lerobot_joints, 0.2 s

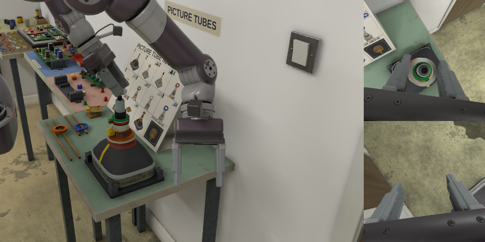R joints 17 22 64 51 139 -61 130, 405 -428 247, -31 -51 -81, -86 51 1, 74. L joints -20 1 54 99 121 14 42, 442 -2 285, 43 -38 -82, -66 -75 1, 47. Torso joints 813. Base. Camera 32 -895 690, 51 73 -46, 83 -56 3
{"right_j1.pos": 16.9, "right_j2.pos": 21.7, "right_j3.pos": 63.8, "right_j4.pos": 51.1, "right_j5.pos": 139.0, "right_j6.pos": -61.0, "right_j7.pos": 129.6, "right_grip.pos": 78, "left_j1.pos": -20.2, "left_j2.pos": 1.0, "left_j3.pos": 54.2, "left_j4.pos": 98.8, "left_j5.pos": 120.6, "left_j6.pos": 14.0, "left_j7.pos": 41.6, "left_grip.pos": 49, "t1.pos": 812.6, "forward.pos": 0.0, "left.pos": 0.0, "turn_left.pos": 0.0}

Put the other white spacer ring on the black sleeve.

{"right_j1.pos": 17.0, "right_j2.pos": 21.6, "right_j3.pos": 63.9, "right_j4.pos": 51.2, "right_j5.pos": 139.0, "right_j6.pos": -60.9, "right_j7.pos": 129.6, "right_grip.pos": 78, "left_j1.pos": -20.8, "left_j2.pos": 1.2, "left_j3.pos": 54.5, "left_j4.pos": 98.0, "left_j5.pos": 120.8, "left_j6.pos": 14.1, "left_j7.pos": 41.4, "left_grip.pos": 39, "t1.pos": 812.6, "forward.pos": 0.0, "left.pos": 0.1, "turn_left.pos": 0.0}
